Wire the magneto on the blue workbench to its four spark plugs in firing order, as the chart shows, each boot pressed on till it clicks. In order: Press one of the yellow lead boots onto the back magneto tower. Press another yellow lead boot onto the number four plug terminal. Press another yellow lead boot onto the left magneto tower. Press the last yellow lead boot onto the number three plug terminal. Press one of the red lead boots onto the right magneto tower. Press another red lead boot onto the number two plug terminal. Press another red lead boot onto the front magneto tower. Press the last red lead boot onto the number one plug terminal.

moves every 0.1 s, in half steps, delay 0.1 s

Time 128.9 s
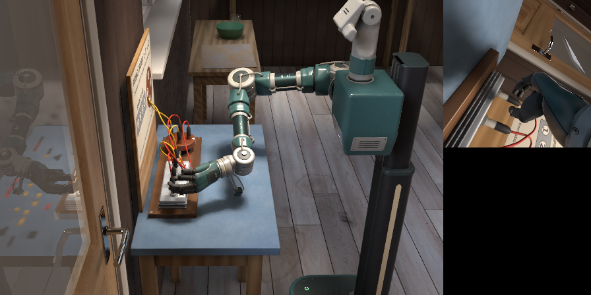C530 R462726594405515527473498404028t515525624i523568625m506568626r490541564l478539558e518681679

R550496496e500502500
R558484498498504490500r500499501e498488500
R562468502494510474500
R562454514492522468500r500499501
R556448530490538472500
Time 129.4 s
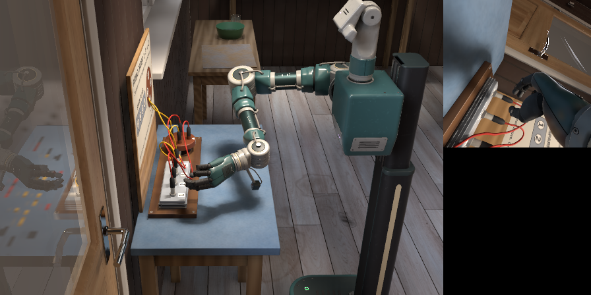C530 R477720596411530533465499406028t515525624i523568625m506568626r490540566l479539559e518678680

R550446540488548478500e496490480
R546446544486554480500e496492472
R544446544488554482500e496496472
R542450544490552482500e496490476
R536460536492542486500e496456478
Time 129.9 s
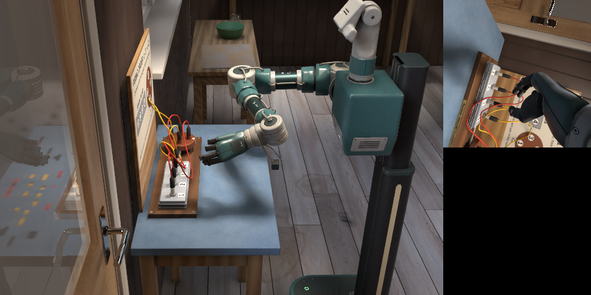C530 R490707609441551562427499431028t515525624i523568625m506568626r490540566l479539559e517676675

R520476518496524492500e496454488
R506492504498510498500e500480492
Re500498498
hold
R502498498
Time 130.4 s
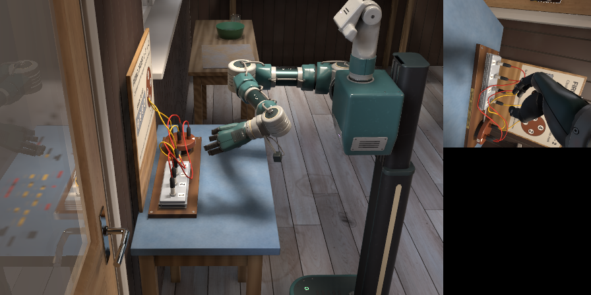C530 R493704612450554567420500440028t515525624i523568625m506568626r490540566l479539559e517670673

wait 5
R502498496
hold
hold
hold
hold
